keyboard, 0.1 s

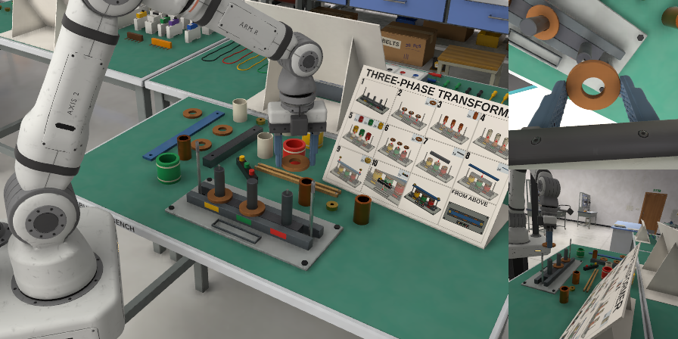R 83 624 1052, 0 100 0, 100 0 5, 57. Base. Camera 1620, 0 52 85, 100 0 0

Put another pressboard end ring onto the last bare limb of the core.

> a2 f18 x10
